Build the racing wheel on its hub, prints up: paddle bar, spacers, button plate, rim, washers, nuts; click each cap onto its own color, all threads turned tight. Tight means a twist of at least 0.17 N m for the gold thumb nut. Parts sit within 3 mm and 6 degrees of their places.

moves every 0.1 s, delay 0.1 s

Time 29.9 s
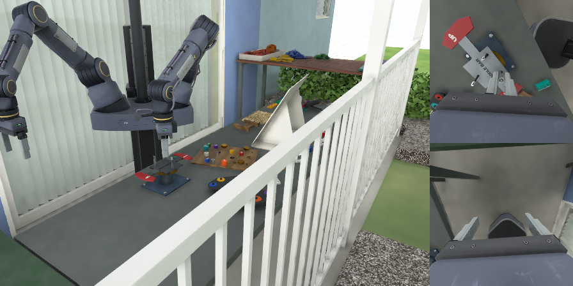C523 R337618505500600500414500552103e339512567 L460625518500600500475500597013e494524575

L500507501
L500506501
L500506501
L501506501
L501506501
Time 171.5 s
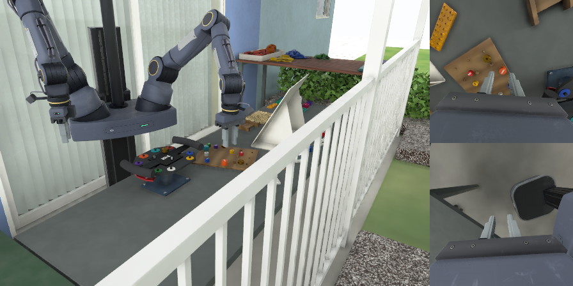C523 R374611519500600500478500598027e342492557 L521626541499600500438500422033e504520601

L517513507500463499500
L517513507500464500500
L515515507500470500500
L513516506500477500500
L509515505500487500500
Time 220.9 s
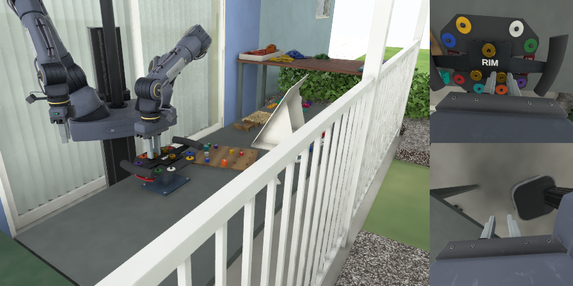C523 R373611519500600500478500598027e342492557 L453620506500600500420500440023e488534570

L500500501500560500500
L500500501500560500500
L500500501500559500500e508511500
L500500501500558500500
L500500501500558500500
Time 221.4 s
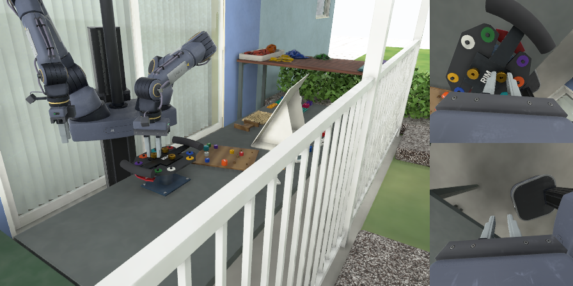C523 R373611519500600500478500598027e342492557 L453620506500600500404500529023e492540570

L500500501500560500500e506510500
L500500501500561500500
L500500501500559500500e506511500
L500500501500559500500
L500500501500558500500
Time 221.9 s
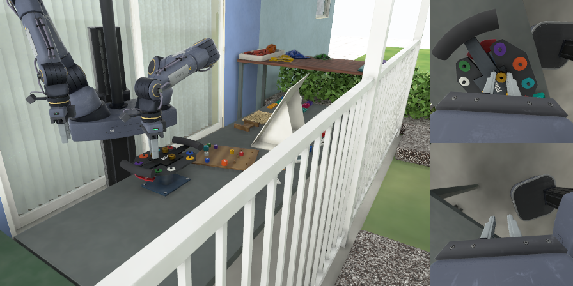C523 R373611519500600500478500598027e342492557 L453620506500600500488500599023e495545570

L500500501500559500500e504510499
L500500501500559500500
L500500501500560500500
L500500501500559500500e503508500
L500500501500560500500
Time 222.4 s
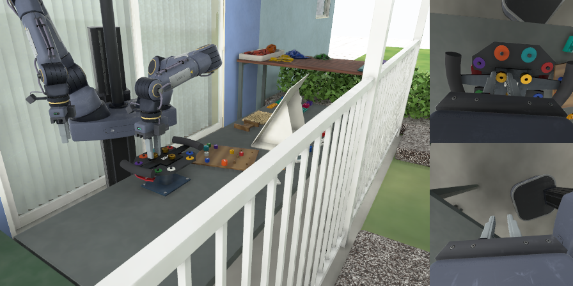C523 R373611519500600500478500598027e342492557 L453620506500600500580500560023e497550570

L500500501500559500500e503509500
L500500501500559500500
L500500501500559500500e504513500
L500499501500555500500e505518500
L501499501500536500500e504518499
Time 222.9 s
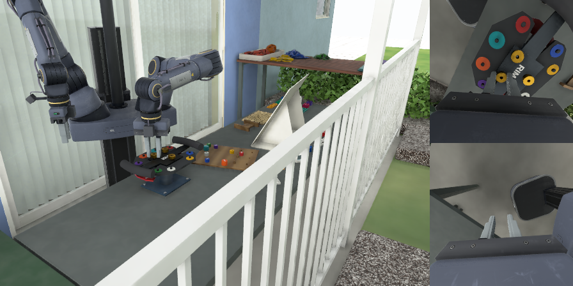C523 R373611519500600500478500598027e342492557 L453620506500600500596500472023e499556569

L501499501500515500500
hold
hold
L500500501500499500510
L500500501500496500509
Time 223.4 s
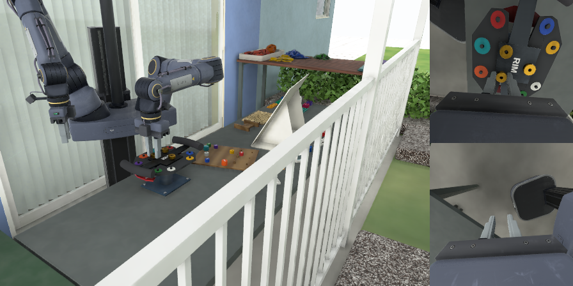C523 R373611519500600500478500598027e342492557 L453620506500600500587500451023e499559569

L500500501500477500500
L500500501500456500500e499496500
L500500501500444500500
L500501501500442500500e499494501
L500501501500442500500
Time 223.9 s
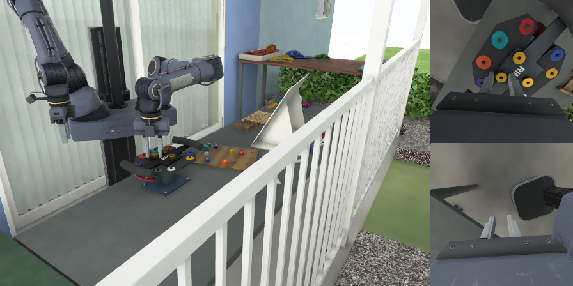C523 R373611519500600500478500598027e342492557 L453620506500600500598500520032e499557569

L500501502500442500500e499493501
L500500501500442500500
L500501501500440500500e498493500
L500501501500442500500e498494500
L500501501500443500500
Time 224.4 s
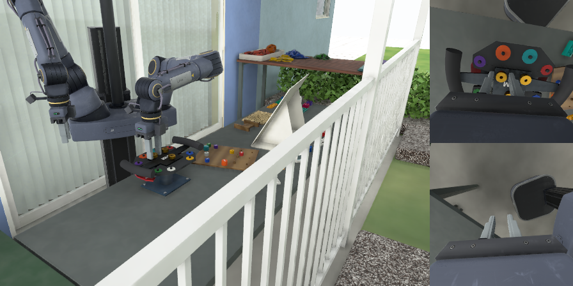C523 R373611519500600500478500598027e342492557 L453620506500600500534500594032e498553570

L500500501500441500500e497492500
L500500501500442500500
L500501501500442500500e497494499
L500500501500443500500
L500500501500441500500e497492500
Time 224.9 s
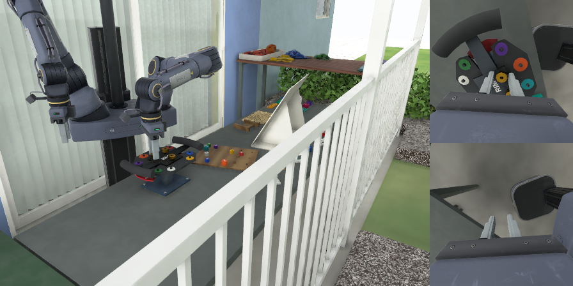C523 R373611519500600500478500598027e342492557 L453620506500600500430500571032e497549570

L500500501500441500500
L499501502500441500500e496491500
L500500501500441500500
L500500501500442500500e496491501
L500500501500442500500
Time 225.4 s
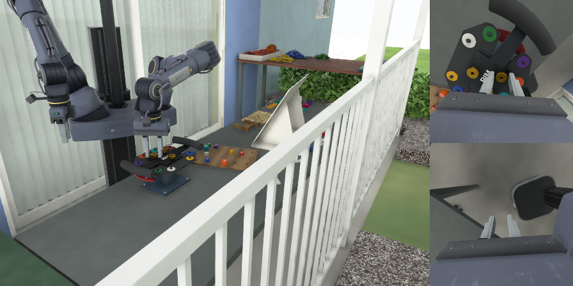C523 R373611519500600500478500598027e342492557 L453620506500600500401500486032e495545570

L499501501500442500500
L500500501500441500500e495489501
L500501501500441500500
L500501501500441500500e495490501
L500500501500442500500
